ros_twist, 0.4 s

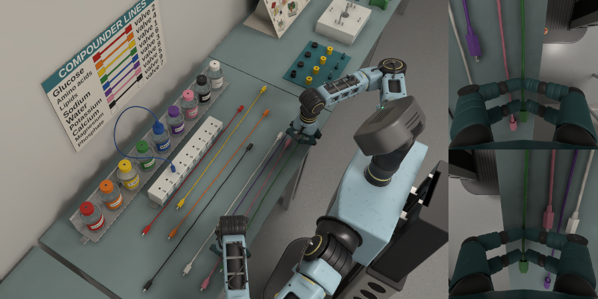R 323 -249 22, -1 0 -100, 100 1 -1, 0, tips 19 -6 109, 19 7 109, -19 10 109, -19 -9 109. L 317 270 21, 0 1 -100, -100 0 0, 0, tips 19 6 109, 19 -8 109, -19 -9 109, -19 10 109. Base. Camera 109 665 1281, 29 -48 -83, -85 -53 1

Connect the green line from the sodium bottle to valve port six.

right_twist: {linear: {x: 0.091, y: 0.024, z: 0.089}, angular: {x: 0.24, y: -0.25, z: -0.25}}
right_gripper: {position: 0.000}
right_thumb: {thumb_x: 0.000, thumb_y: 0.000, thumb_z: 0.000}
right_index: {index_x: 0.000, index_y: -0.003, index_z: -0.002}
right_middle: {middle_x: 0.000, middle_y: -0.004, middle_z: -0.004}
right_ring: {ring_x: 0.000, ring_y: 0.004, ring_z: -0.004}
left_twist: {linear: {x: 0.093, y: -0.001, z: 0.091}, angular: {x: -0.25, y: -0.24, z: 0.23}}
left_gripper: {position: 0.000}
left_thumb: {thumb_x: 0.000, thumb_y: 0.000, thumb_z: 0.000}
left_index: {index_x: 0.000, index_y: 0.005, index_z: -0.002}
left_middle: {middle_x: 0.000, middle_y: 0.005, middle_z: -0.002}
left_ring: {ring_x: 0.000, ring_y: -0.005, ring_z: -0.002}
cmd_vel: {linear: {x: 0.000, y: 0.000}, angular: {z: 0.000}}
